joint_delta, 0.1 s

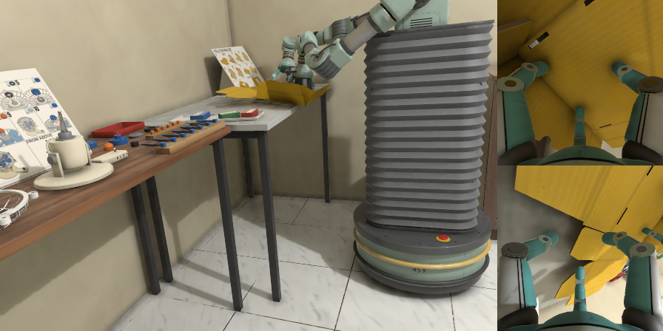R joints 70 29 -63 31 130 -101 -61, 641 -278 805, 3 53 -85, 3 85 53, 75, tips 0 -46 147, 39 23 146, -39 22 147. L joints 51 0 -59 87 86 -135 -69, 504 -47 780, 18 -1 -98, 98 -6 18, 105, tips 0 60 147, 53 -31 146, -51 -30 147. Torso joints 325. Base. Camera 65 1673 1029, 37 -88 -30, -93 -36 -10

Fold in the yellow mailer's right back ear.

R502496500490500499496501t500500500i500500500m500500500 L489502502499474518483499t500499500i498504502m496500500 B500500500
